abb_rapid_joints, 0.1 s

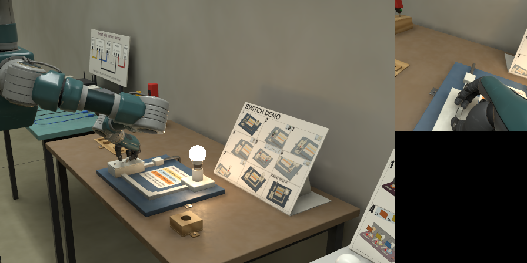R joints 72 21 -110 111 18 -63 124, 452 131 60, 0 42 -91, 100 1 0, 22, tips 15 29 124, 24 65 126, 6 66 126, -10 40 66, -21 39 60. Torso joints 777. Base. Camera -190 -1410 688, 51 81 -31, 85 -53 -1
MoveAbsJ [71.9,20.5,-109.7,111.1,17.6,-63.0,123.7], vmax, fine, tool0;
g_MoveTo 21.9;
Set_thumb [15.1,28.7,124.4];
Set_index [23.6,65.3,125.6];
Set_middle [6.1,65.9,125.6];
Set_ring [-9.7,40.2,65.8];
Set_little [-21.5,39.2,59.6];
Set_torso [777.0];
Set_base [0.0,0.0,0.0];

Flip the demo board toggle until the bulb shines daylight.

MoveAbsJ [71.0,20.6,-109.7,113.0,16.4,-65.0,124.4], vmax, fine, tool0;
g_MoveTo 21.8;
Set_thumb [15.1,29.1,124.7];
Set_index [23.6,65.5,125.6];
Set_middle [6.1,65.5,125.5];
Set_ring [-9.8,40.2,65.3];
Set_little [-21.0,38.7,59.0];
